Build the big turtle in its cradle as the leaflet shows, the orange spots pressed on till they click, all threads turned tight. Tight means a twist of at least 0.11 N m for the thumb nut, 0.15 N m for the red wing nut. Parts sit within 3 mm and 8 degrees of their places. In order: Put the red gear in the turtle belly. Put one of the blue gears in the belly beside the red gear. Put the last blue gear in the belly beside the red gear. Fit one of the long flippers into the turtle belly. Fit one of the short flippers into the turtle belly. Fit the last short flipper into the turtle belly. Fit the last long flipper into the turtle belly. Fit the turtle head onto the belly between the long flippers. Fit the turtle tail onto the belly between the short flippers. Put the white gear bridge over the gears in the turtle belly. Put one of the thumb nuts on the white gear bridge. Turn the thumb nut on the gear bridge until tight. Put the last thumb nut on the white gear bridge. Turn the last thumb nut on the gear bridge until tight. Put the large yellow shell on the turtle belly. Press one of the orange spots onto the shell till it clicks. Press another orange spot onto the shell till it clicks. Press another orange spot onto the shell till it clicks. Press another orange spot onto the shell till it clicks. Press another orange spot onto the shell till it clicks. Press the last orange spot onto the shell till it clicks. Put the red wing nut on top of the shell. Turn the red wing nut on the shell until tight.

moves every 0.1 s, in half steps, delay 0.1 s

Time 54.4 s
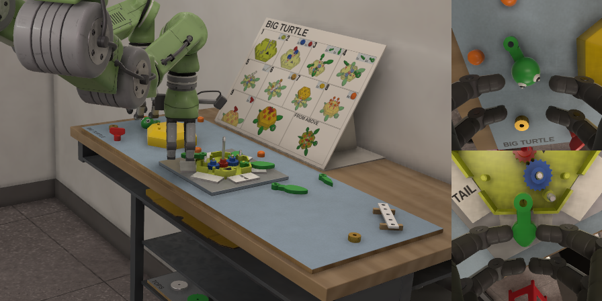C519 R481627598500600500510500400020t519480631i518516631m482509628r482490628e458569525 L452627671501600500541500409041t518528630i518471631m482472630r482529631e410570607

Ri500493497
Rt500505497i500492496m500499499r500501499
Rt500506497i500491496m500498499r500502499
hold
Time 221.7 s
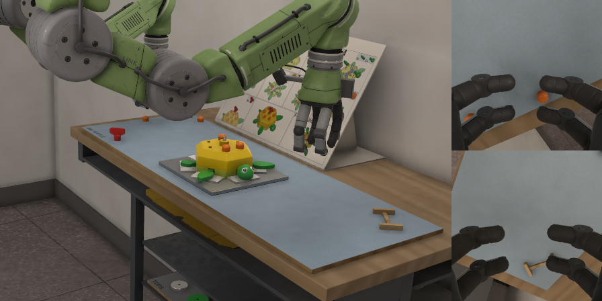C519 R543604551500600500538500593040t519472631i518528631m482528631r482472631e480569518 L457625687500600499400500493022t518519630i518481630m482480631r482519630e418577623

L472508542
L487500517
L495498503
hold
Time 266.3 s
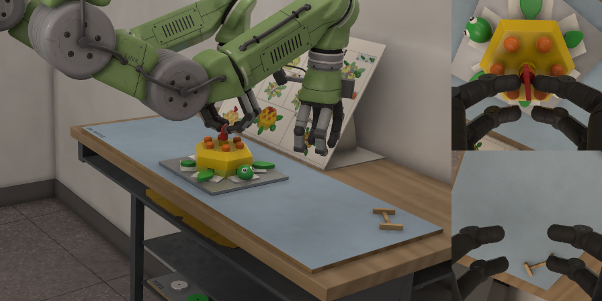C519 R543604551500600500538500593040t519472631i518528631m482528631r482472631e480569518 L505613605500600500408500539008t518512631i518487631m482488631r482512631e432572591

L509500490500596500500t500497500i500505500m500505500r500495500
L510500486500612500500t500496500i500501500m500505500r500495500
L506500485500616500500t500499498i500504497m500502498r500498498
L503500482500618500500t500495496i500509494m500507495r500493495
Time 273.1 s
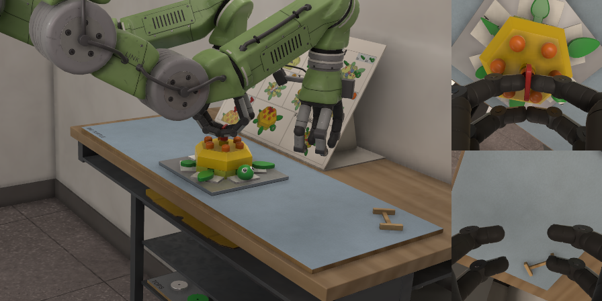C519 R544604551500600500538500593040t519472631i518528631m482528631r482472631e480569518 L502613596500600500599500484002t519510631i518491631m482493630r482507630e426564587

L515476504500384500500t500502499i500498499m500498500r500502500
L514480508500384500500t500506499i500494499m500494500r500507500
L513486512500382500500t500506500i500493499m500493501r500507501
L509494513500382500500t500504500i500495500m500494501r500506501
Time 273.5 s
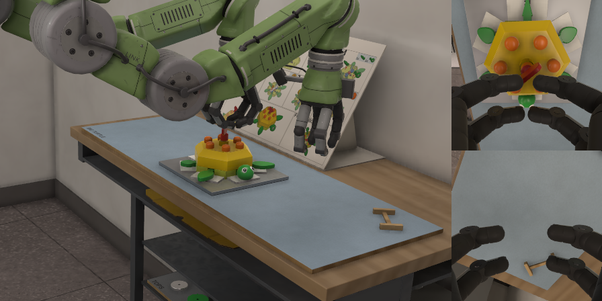C519 R544604551500600500538500593040t519472631i518528631m482528631r482472631e480569518 L506608597500600500576500565011t518514630i518487630m482490630r482511630e431564588

L504498516500382500500t500501500m500496501
L501500517500382500500r500502500
L499500518500382500500t500499500
L495502517500382500500r500501500
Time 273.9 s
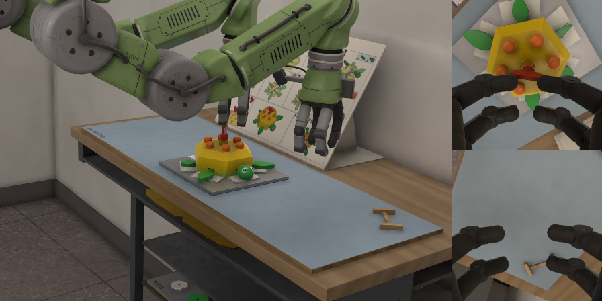C519 R544604551500600500538500593040t519472631i518528631m482528631r482472631e480569518 L507608600500600500497500600017t518517631i518484631m482485631r482515630e434567589

L489510516500382500500e498516506
L487518515500382500500e493518504
L484520512500382500500e489522503
L483516508500390500500
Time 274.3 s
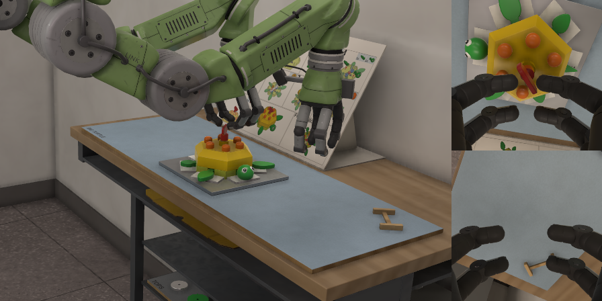C519 R544604551500600500538500593040t519472631i518528631m482528631r482472631e480569518 L505611604500600500420500560016t519516631i518484631m482485631r482516630e433571590

L486508504500432500500
L493502502500476500500
hold
hold
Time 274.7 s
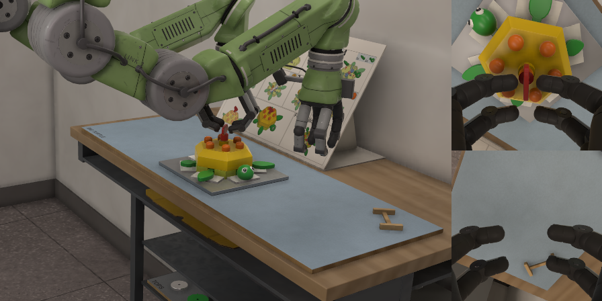C519 R543604551500600500538500593040t519472631i518528631m482528631r482472631e480569518 L504613605500600500402500522016t519516631i518484631m482484631r482516630e432574591

L500500500501504498500t500497500i500503500m500503500r500497500
L500500500501506498500t500495500i500505500m500505500r500495500
L498500499500508500500t500495500m500505500
L501498498500516500500t500496500i500505500m500505500r500495500
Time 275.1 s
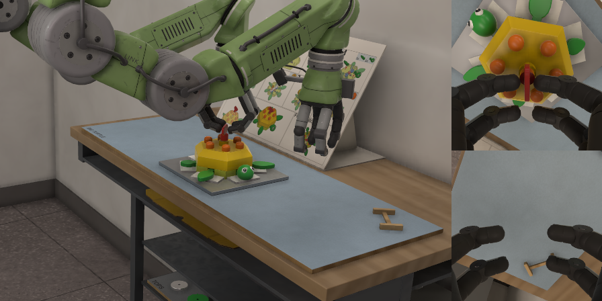C519 R543604551500600500538500593040t519472631i518528631m482528631r482472631e480569518 L504613605500600500403500526008t519512631i518487631m482488631r482512630e432575591

L505498495500554500500t500497500i500505500m500505500r500495500
L510498493500594500500t500497500i500505500m500505500r500495500
L510500488500612500500t500496500i500502500m500505500r500495500
L508500486500616500500t500499499i500503498m500502499r500498499
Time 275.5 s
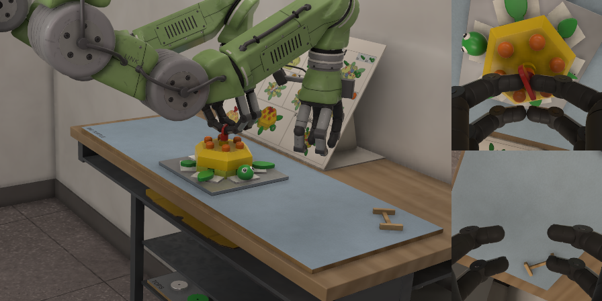C519 R544604551500600500538500593040t519472631i518528631m482528631r482472631e480569518 L506613604500600500427500568004t519510631i518490631m482493631r482508631e433573591

L505500483500618500500t500496496i500509494m500507495r500494495
L501500482501618498500t500493494i500514491m500511491r500489492
L497500482501616498500t500491493i500515490m500512491r500488491
L494498484500616500500t500491494i500514491m500513492r500487492
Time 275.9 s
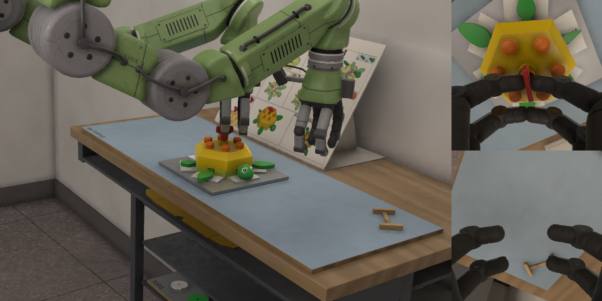C519 R544604551500600500538500593040t519472631i518528631m482528631r482472631e480569518 L507613600500600500507500600001t519509630i518492630m482494629r482506629e433570589

L490498485500616500500i500513492r500488493
L487496486501616498500t500491495m500512493
L484498489500614500500
L484498491500614500500
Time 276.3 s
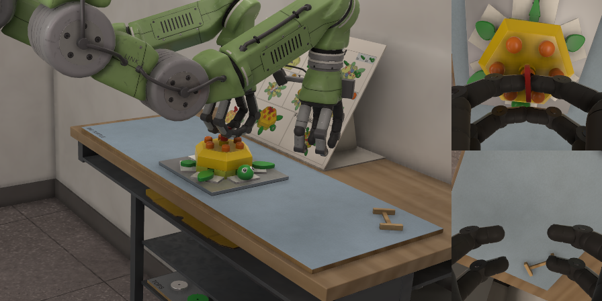C519 R544604551500600500538500593040t519472631i518528631m482528631r482472631e480569518 L505613597500600500581500558000t519509630i518492630m482495629r482506629e430567588

L481498495500616500500
L480498497500608500500
L488498499500568500500
L494498498500524500500
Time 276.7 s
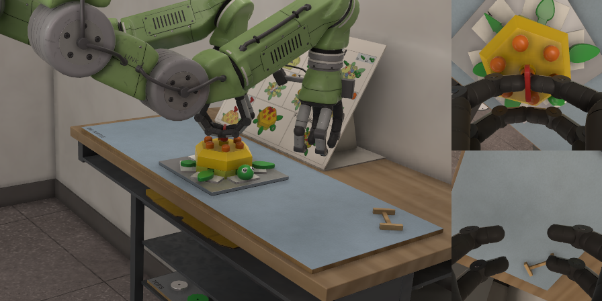C519 R543604551500600500538500593040t519472631i518528631m482528631r482472631e480569518 L502613596500600500598500479000t519508630i518492630m482495629r482506629e426564587

hold
Lt500493495i500512493m500510494r500490494
Lt500494497i500510495m500508496r500492496
L498498499500492500500t500498499i500503499m500503499r500497499
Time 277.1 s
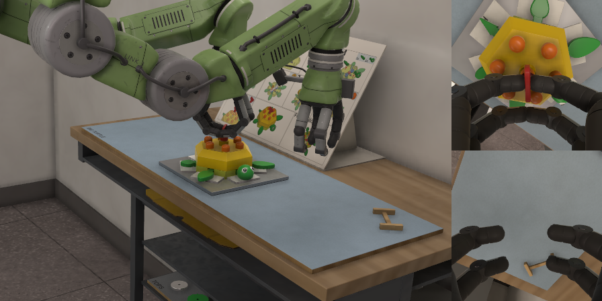C519 R544604551500600500538500593040t519472631i518528631m482528631r482472631e480569518 L502613596500600500597500477000t519508630i518492630m482495629r482506629e426564587

L501494498500478500500t500501500i500499500m500499500r500501500
L506486500501440498500t500501500
L512478501501402498500t500502499i500498499m500498499r500502499
L515476504500386500500t500502499i500498499m500498499r500502499
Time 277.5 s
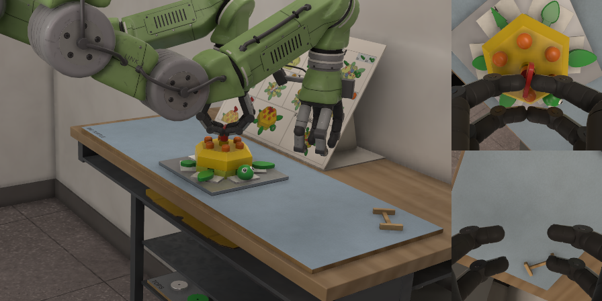C519 R544604551500600500538500593040t519472631i518528631m482528631r482472631e480569518 L503612596500600500600500510004t519511631i518491631m482493630r482507629e427564587

L514480508500384500500t500505499i500494500m500493500r500506500
L511488511500382500500t500505499i500494500m500492501r500507501
L508496515500382500500t500504500
L503498518500382500500r500504501
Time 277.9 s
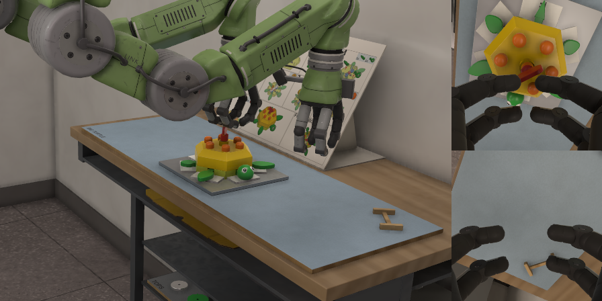C519 R544604551500600500538500593040t519472631i518528631m482528631r482472631e480569518 L507608598500600500546500589016t519516630i518485630m482486630r482514630e433566588

L501498519500382500500t500500501
L497500518500382500500
L493504517500384500500e498508506
L490510514501384498500e490506506
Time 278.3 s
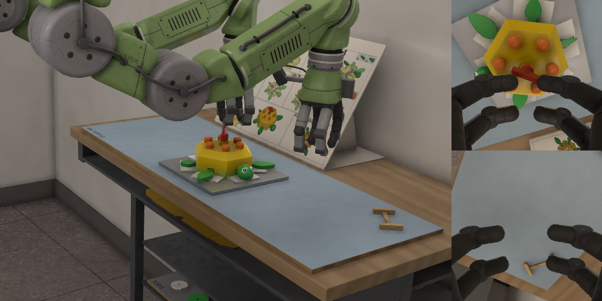C519 R544604551500600500538500593040t519472631i518528631m482528631r482472631e480569518 L507608602500600500470500595017t519517631i518484630m482485630r482515630e434569590

L486516513501382498500
L482520512500382500500
L483516508498392499500
L489510503498432499500
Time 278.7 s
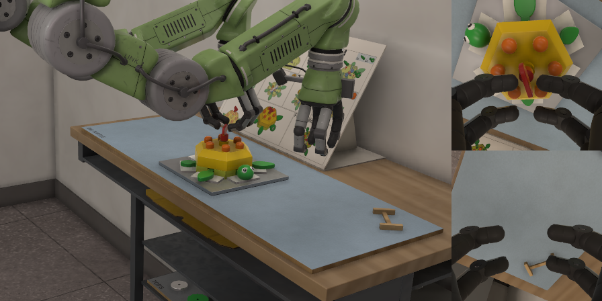C519 R543604551500600500538500593040t519472631i518528631m482528631r482472631e480569518 L504612605500600500404500529017t519516631i518484630m482484630r482516630e432574591

L493504502500476500500
hold
L498498499500500500500
hold
Lt500496499i500502500m500502500r500498500
L498500499500502500500t500494499i500505500m500505500r500496500
